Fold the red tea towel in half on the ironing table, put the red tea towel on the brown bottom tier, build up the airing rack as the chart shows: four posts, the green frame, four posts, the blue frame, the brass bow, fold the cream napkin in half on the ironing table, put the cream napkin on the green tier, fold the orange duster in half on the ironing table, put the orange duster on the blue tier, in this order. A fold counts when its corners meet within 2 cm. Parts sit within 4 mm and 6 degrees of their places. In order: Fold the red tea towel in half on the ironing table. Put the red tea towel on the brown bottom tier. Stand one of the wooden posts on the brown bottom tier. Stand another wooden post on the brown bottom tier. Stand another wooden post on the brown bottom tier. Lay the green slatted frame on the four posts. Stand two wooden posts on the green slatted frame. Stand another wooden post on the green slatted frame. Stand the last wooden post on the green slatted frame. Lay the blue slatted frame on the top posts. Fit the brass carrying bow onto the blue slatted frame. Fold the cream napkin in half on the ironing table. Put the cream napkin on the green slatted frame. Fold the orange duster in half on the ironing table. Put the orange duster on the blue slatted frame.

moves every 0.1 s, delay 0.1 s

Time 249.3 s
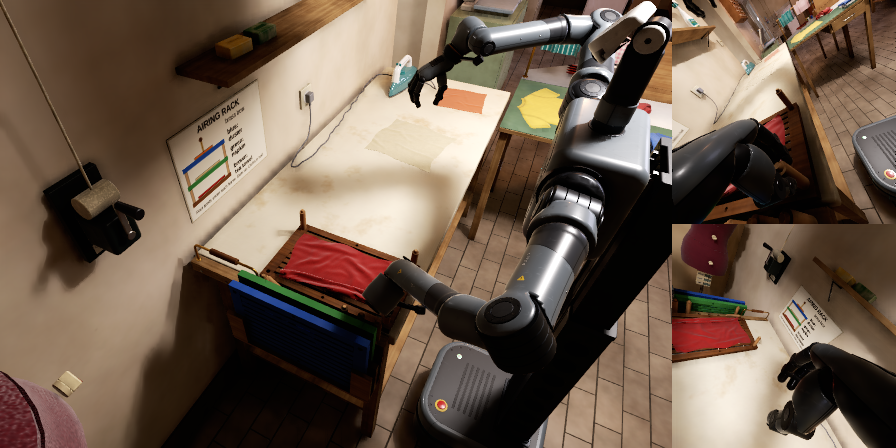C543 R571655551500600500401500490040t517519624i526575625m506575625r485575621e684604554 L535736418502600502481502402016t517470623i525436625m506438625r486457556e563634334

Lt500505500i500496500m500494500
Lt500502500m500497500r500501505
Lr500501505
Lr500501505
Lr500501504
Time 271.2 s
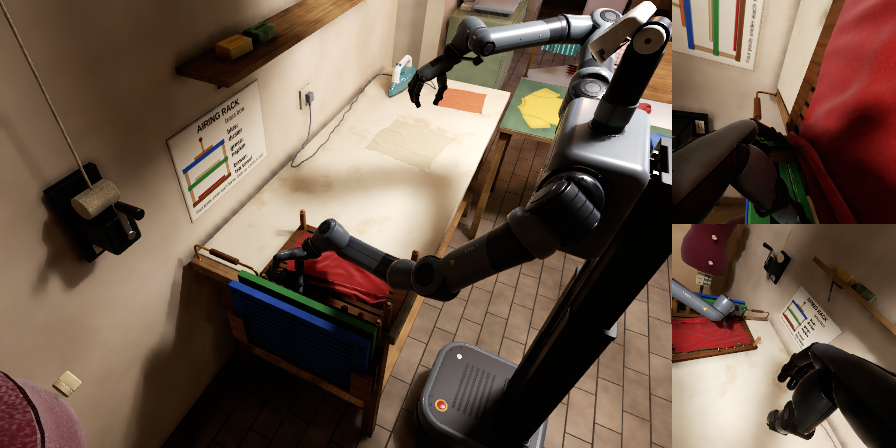C543 R571655551500600500401500490040t517519624i526575625m506575625r485575621e684604554 L460747449470579446591508460071t517513622i529394624m506456575r487460567e556686401

hold
L500501500
L500501500
L500501500
L500501500
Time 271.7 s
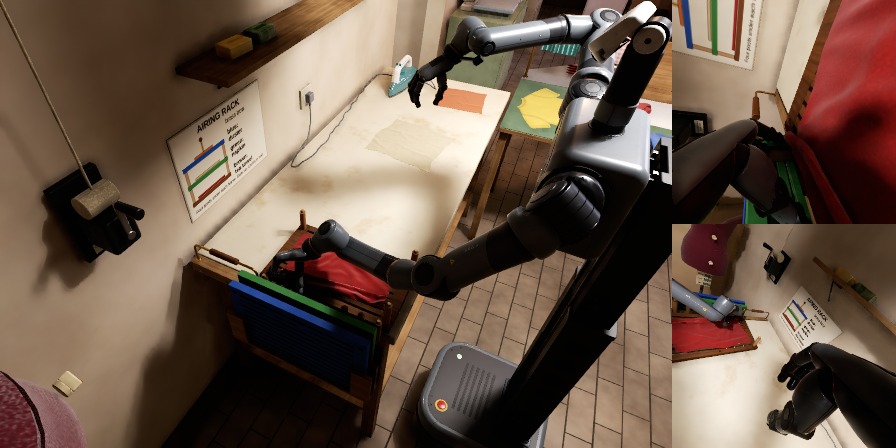C543 R571655551500600500401500490040t517519624i526575625m506575625r485575621e684604554 L460748449470579446591508460071t517513622i529394624m506456575r487460567e556686402

L500502500
hold
L500501499
L500501499
L500502499
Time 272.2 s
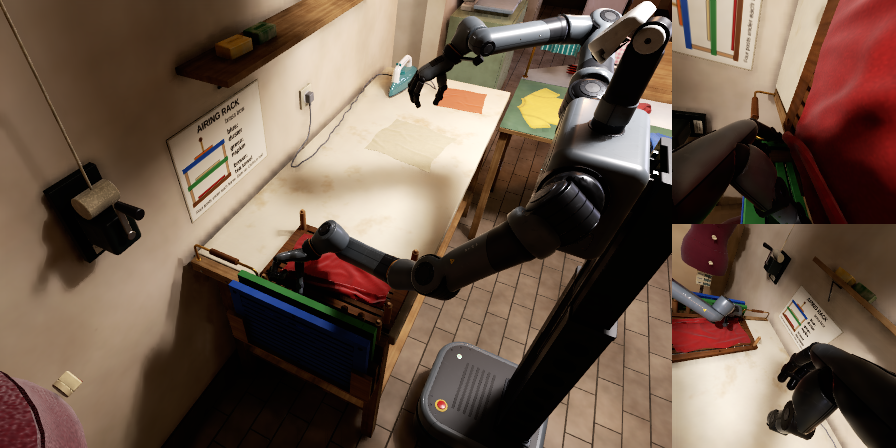C543 R571655551500600500401500490040t517519624i526575625m506575625r485575621e684604554 L460749449470579446591508460071t517513622i529394624m506456575r487460567e556686402

hold
L500501500
L500501500
L500502500
hold
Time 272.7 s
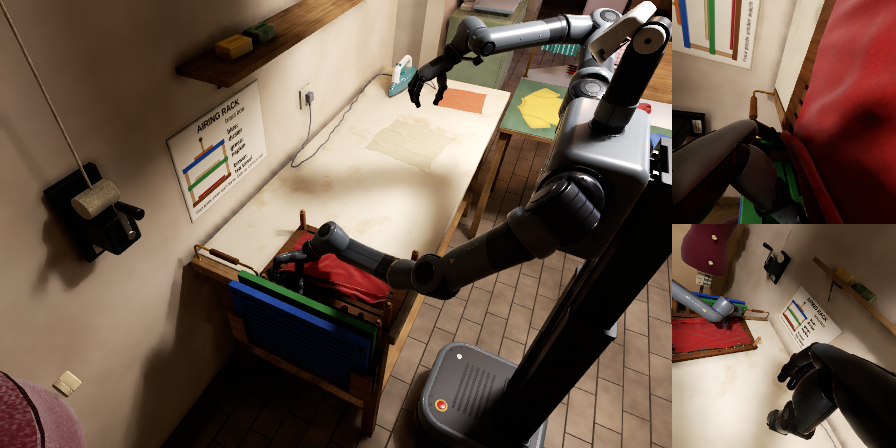C543 R571655551500600500401500490040t517519624i526575625m506575625r485575621e684604554 L460750448470579446591508460071t517513622i529394624m506456575r487460567e556686402

L501501500
L501502500
L500502499
L500501500
L500501500
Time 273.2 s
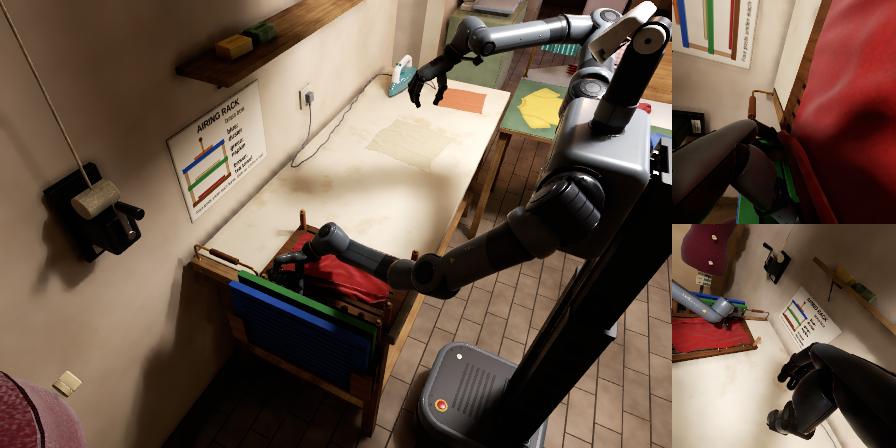C543 R571655551500600500401500490040t517519624i526575625m506575625r485575621e684604554 L460750448470579446591508460071t516513622i529394624m506456575r487460567e556686403

L500501500
Lt501500500
hold
Lt502500500
L501500499
L502498498
L503498497t502499500
L505499497
